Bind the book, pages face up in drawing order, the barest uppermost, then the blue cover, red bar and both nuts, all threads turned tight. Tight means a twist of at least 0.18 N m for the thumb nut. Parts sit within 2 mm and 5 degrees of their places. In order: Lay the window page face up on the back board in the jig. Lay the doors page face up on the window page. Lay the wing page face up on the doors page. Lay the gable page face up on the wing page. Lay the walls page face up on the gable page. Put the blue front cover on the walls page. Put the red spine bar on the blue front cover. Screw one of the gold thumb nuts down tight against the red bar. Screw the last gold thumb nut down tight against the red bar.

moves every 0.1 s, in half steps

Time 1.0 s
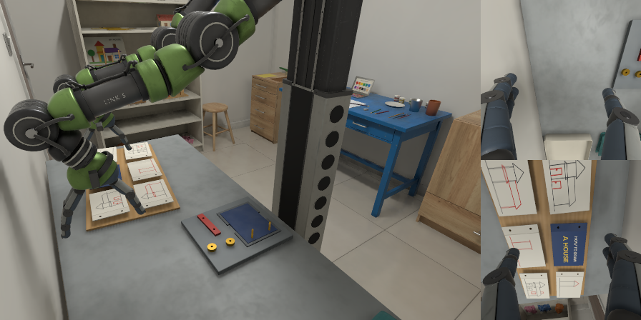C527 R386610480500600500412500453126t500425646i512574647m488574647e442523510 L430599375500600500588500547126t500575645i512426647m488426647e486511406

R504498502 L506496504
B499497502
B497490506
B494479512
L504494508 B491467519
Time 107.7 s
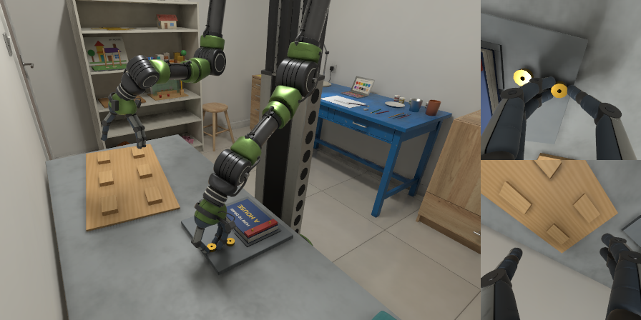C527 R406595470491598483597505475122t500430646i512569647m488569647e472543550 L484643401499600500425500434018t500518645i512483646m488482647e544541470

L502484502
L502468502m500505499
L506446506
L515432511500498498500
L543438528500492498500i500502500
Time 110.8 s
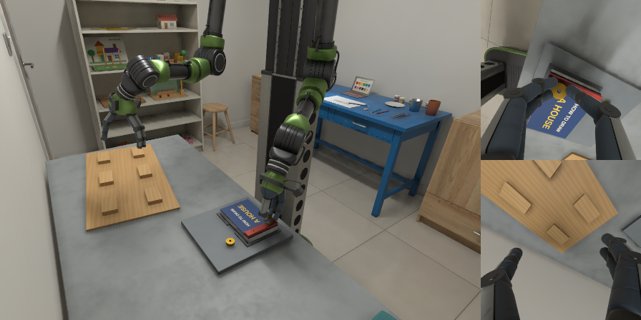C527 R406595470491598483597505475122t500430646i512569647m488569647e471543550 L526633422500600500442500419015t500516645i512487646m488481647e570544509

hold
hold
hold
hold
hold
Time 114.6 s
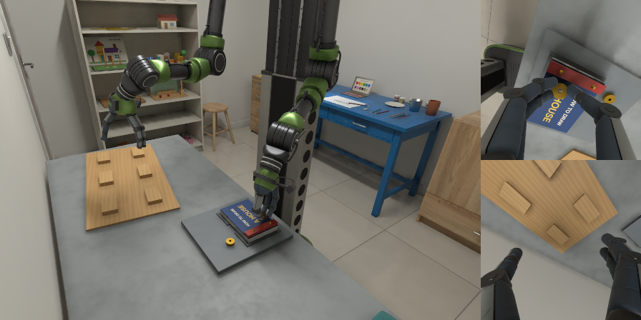C527 R406595470491598483597505475122t500430646i512569647m488569647e471543550 L522632425500600500442500419016t500517645i512487646m488482647e572544509

L491514516
L491520518
L495518512
L498516506
L500512502
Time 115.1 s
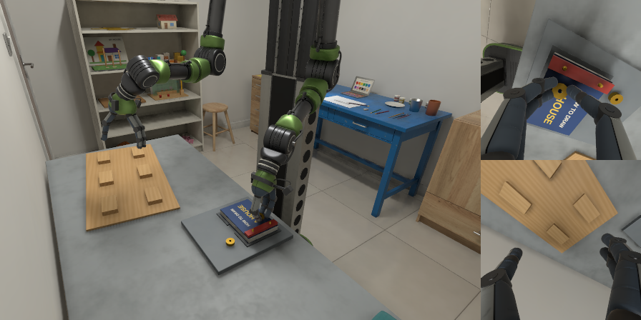C527 R406595470491598483597505475122t500430646i512569647m488569647e471543550 L520636427500600500442500419016t500517645i512487646m488482647e573544509

hold
L502504502
L502504502
hold
hold
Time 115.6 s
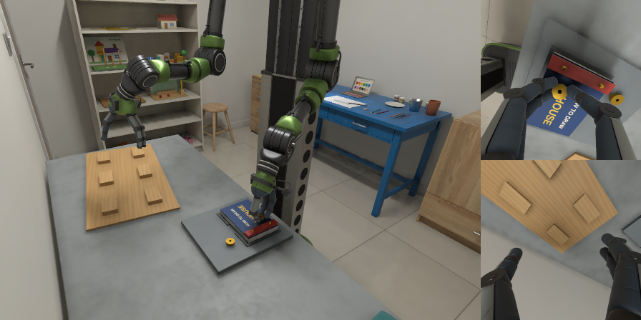C527 R406595470491598483597505475122t500430646i512569647m488569647e471543550 L520636427500600500442500419016t500517645i512487646m488482647e572544508

L504502502t500498500m500504499
L504500502t500501500m500501500
L504498502t500502500i500498500m500499500
L502496502t500503500i500497500m500497500
L502494502t500504500i500495500m500496500
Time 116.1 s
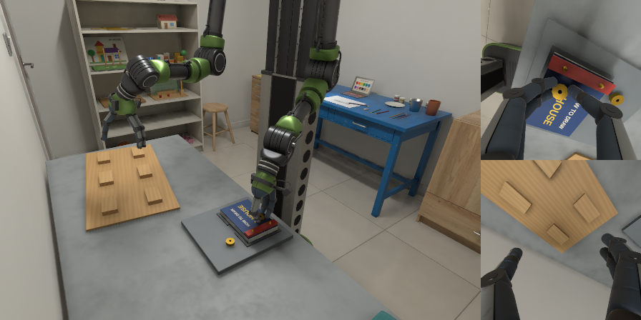C527 R406595470491598483597505475122t500430646i512569647m488569647e471543550 L520636427500600500442500419019t500519645i512485646m488481647e572544508

Lt500508500i500490501m500492500
L502494502i500490501
Lt500506500i500492501
Li500495500
L500498500
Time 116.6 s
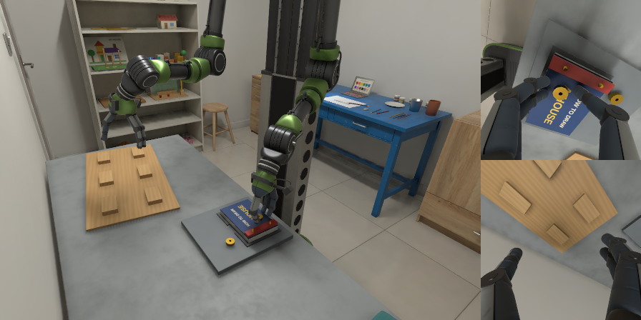C527 R406595470491598483597505475122t500430646i512569647m488569647e471543550 L520635427500600500442500419037t500528645i512475647m488473647e573544509

hold
hold
hold
L500500502500502500500
L494500504500514500500
L490500506500526500500
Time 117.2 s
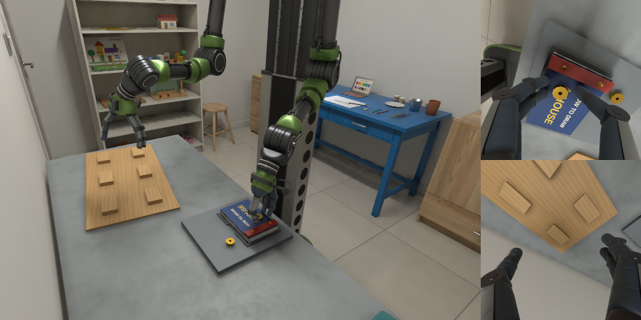C527 R406595470491598483597505475122t500430646i512569647m488569647e471543550 L520635427500600500440500420038t500528645i512473646m488473647e572544508

L488500509500538500500
L488500509500540500500
L490504506500532500500
L494508504
L498512502500508502500
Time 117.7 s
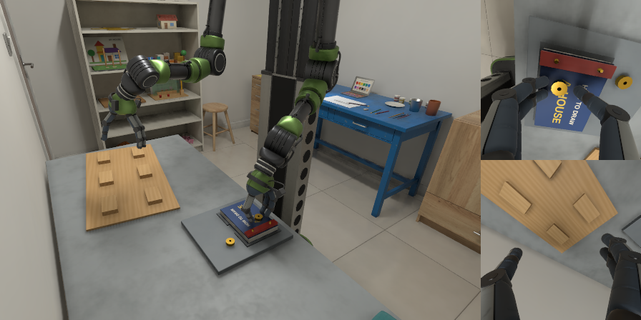C527 R406595470491598483597505475122t500430646i512569647m488569647e471543550 L518636428500600500424500435038t500528645i512473646m488473647e572544508

L500514502
hold
L502498502500500500500
Lm500501500
hold
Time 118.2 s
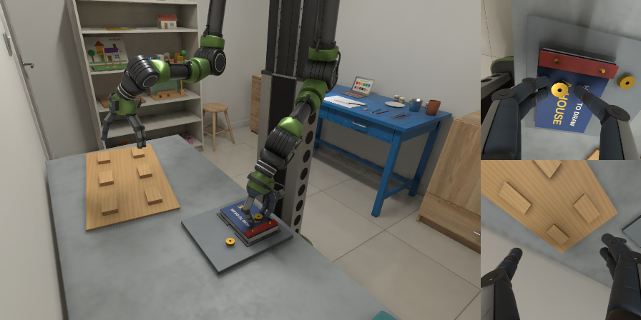C527 R406595470491598483597505475122t500430646i512569647m488569647e471543550 L518637429500600500423500436038t500528645i512473646m488473647e571545507

hold
hold
hold
Lt500496500i500504500m500504500
Lt500495500m500505500
Lt500495500i500504500m500505500
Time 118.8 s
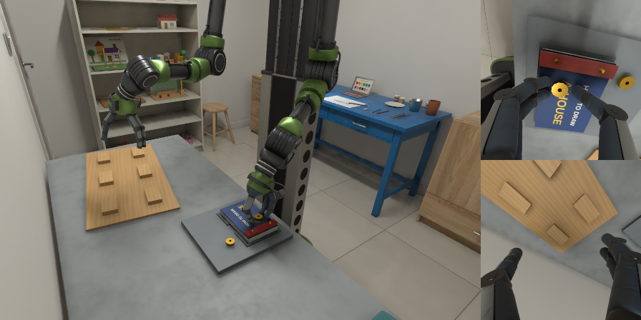C527 R406595470491598483597505475122t500430646i512569647m488569647e471543550 L518637429500600500423500436031t500525645i512476646m488476647e571545507

Lt500495500i500504500m500505500
Lt500495500i500504500m500505500
Lt500495500i500504500m500505500
Lt500495500i500504500m500505500
Lt500495500i500504500m500505500
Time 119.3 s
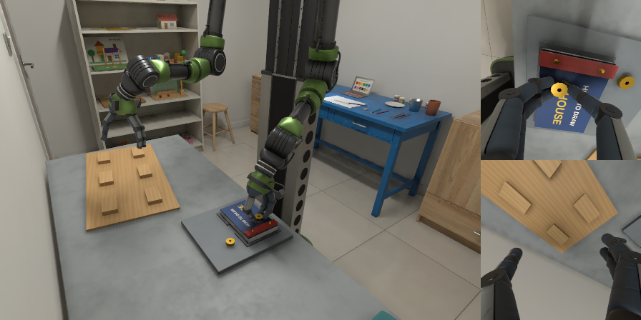C527 R406595470491598483597505475122t500430646i512569647m488569647e471543550 L518637429500600500423500436020t500519646i512481646m488482647e571545507

Lt500501500i500504500m500501500
Lt500499499i500501500m500502499
Lt500495498i500502499m500504498
Lt500492498i500502499m500505499
Lm500504499
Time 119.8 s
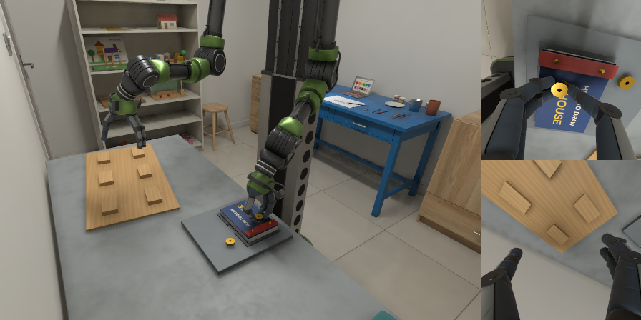C527 R406595470491598483597505475122t500430646i512569647m488569647e471543550 L518637429500600500423500436018t500518645i512482646m488483647e571545507

Lt500494498i500503499m500505499
Li500504499
Lm500506498
hold
hold
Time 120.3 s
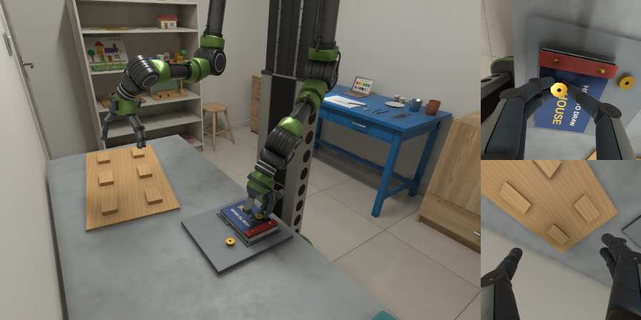C527 R406595470491598483597505475122t500430646i512569647m488569647e471543550 L518637429500600500423500436018t500517645i512482647m488483647e571545507

L500490502
L502480500
L510472494500490500500
L519470485500480500500
L527478477500466500500
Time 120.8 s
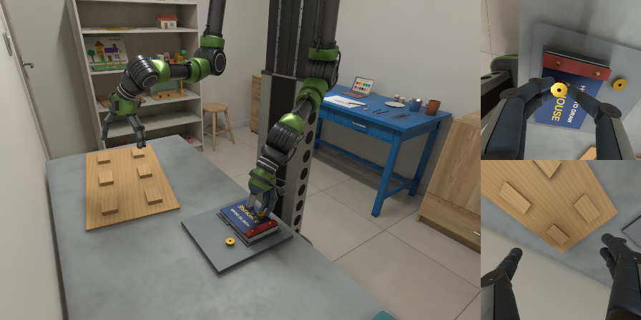C527 R406595470491598483597505475122t500430646i512569647m488569647e471543550 L519633427500600500427500432018t500517645i512482647m488483647e572544508

L529488475500458500500
L521494479500466500500
L511498487498480500500
hold
L502498502
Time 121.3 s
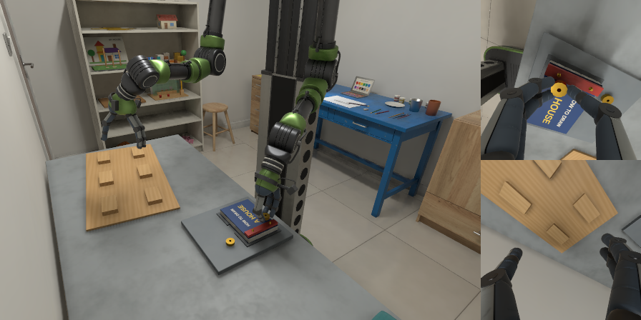C527 R406595470491598483597505475122t500430646i512569647m488569647e471543550 L523632424500600500440500420018t500517645i512482647m488483647e571544509

hold
hold
L504500500
L508500498
L512500495
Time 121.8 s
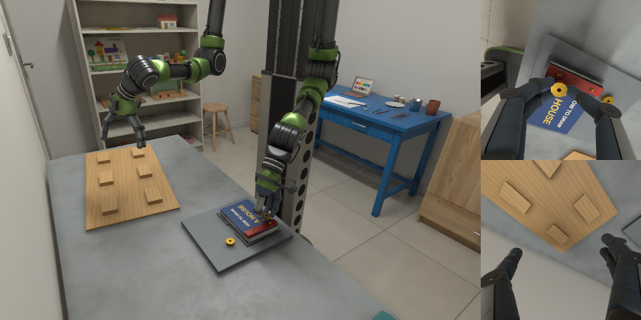C527 R406595470491598483597505475122t500430646i512569647m488569647e471543550 L523632424500600500440500420018t500517645i512482647m488483647e571544509

L514500493
L514500493
L514500493
L514500495
L510502496
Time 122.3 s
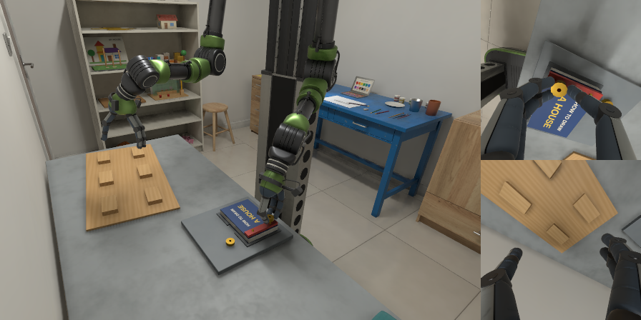C527 R406595470491598483597505475122t500430646i512569647m488569647e471543550 L526632422500600500440500420018t500517645i512482647m488483647e570544509

L506504498
L502508500
L502510502
L502510502t500496499
hold
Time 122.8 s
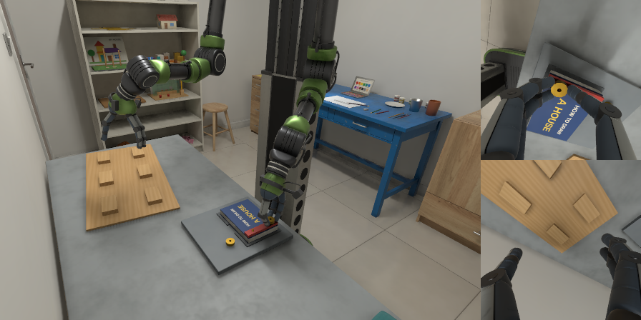C527 R406595470491598483597505475122t500430646i512569647m488569647e471543550 L526634422500600500440500420018t500518645i512482646m488483647e570544508

hold
L500498502
hold
hold
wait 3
L500500502500512500500t500494498i500505498
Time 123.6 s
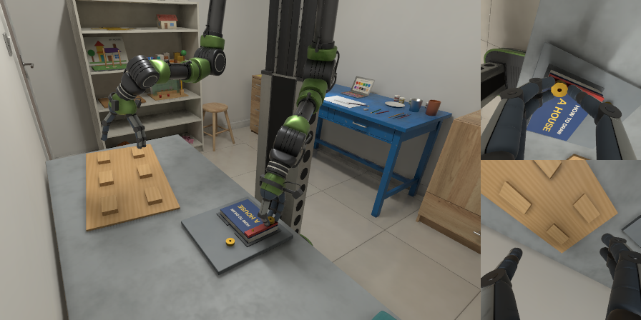C527 R406595470491598483597505475122t500430646i512569647m488569647e471543550 L526634422500600500440500420018t500518645i512483646m488483647e570544508

L500500502500528500500t500492497i500506498m500507498
L500500502502554500500
L500500502500578500500t500492497
L500500502500598500500i500506498
L500500502498620500500
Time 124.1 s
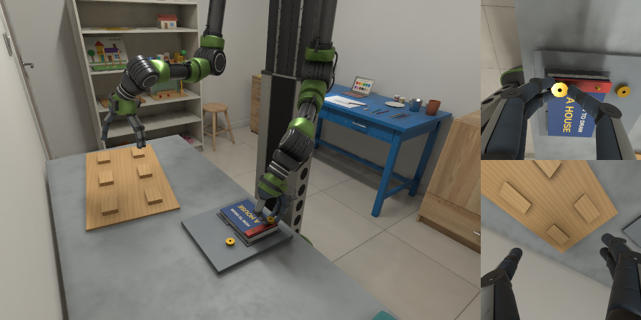C527 R406595470491598483597505475122t500430646i512569647m488569647e471543550 L526634422501600500411501454017t500518645i512483646m488485646e568545506

L500498502500640502500m500505498
L500498502500652502500
L500498502500658502500
L500498502500660502500
L502498502500660500500
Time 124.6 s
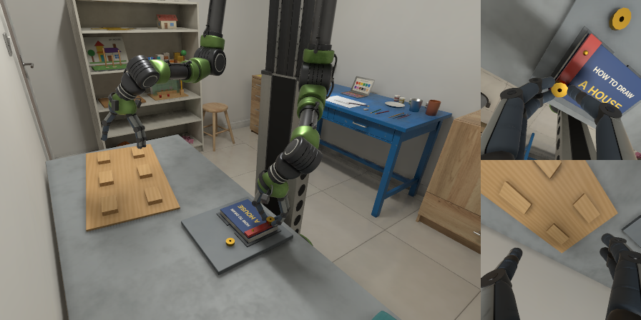C527 R406595470491598483597505475122t500430646i512569647m488569647e471543550 L526634422500600499411501545017t500517645i512483646m488484646e563546492

L502498502502660500500
L502498502502658498500
L502498502502658498500
L502498500500660498500
L504498500500660498500
